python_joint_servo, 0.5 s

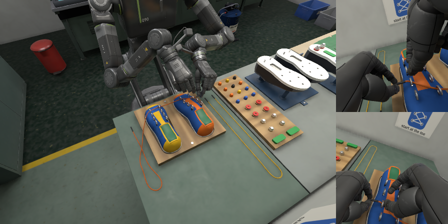R joints 47 12 -36 114 11 -94 57, 538 -36 129, 22 31 -92, 97 -16 18, 5, tips 15 33 124, 16 60 125, 6 44 74, -10 40 66, -21 39 59. L joints 49 25 -59 114 1 -72 83, 543 8 83, 41 -39 -82, -91 -16 -38, 0, tips 15 -39 125, 16 -55 126, 7 -45 66, -10 -41 59, -22 -41 53. Torso joints 237. Base. Camera 927 -317 604, -56 24 -80, 45 89 -4
right.servo_j([0.815, 0.211, -0.626, 1.993, 0.196, -1.642, 1.003])
right.gripper.move(0.005)
right.move_thumb(0.015, 0.033, 0.124)
right.move_index(0.016, 0.060, 0.125)
right.move_middle(0.006, 0.044, 0.074)
right.move_ring(-0.010, 0.040, 0.066)
right.move_little(-0.021, 0.039, 0.059)
left.servo_j([0.856, 0.432, -1.024, 1.992, 0.010, -1.257, 1.444])
left.gripper.move(0.000)
left.move_thumb(0.015, -0.039, 0.125)
left.move_index(0.016, -0.055, 0.126)
left.move_middle(0.007, -0.045, 0.066)
left.move_ring(-0.010, -0.041, 0.059)
left.move_little(-0.022, -0.041, 0.053)
torso.move(0.237)
base.move(0.000, 0.000, 0.000)

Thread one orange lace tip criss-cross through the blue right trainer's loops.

right.servo_j([0.940, 0.225, -0.711, 1.931, 0.276, -1.725, 1.060])
right.gripper.move(0.004)
right.move_thumb(0.015, 0.032, 0.124)
right.move_index(0.016, 0.061, 0.125)
right.move_middle(0.006, 0.043, 0.074)
left.servo_j([0.845, 0.430, -1.093, 2.042, -0.252, -1.277, 1.441])
left.move_thumb(0.016, -0.046, 0.123)
left.move_index(0.017, -0.048, 0.124)
left.move_ring(-0.010, -0.041, 0.058)
left.move_little(-0.021, -0.040, 0.054)
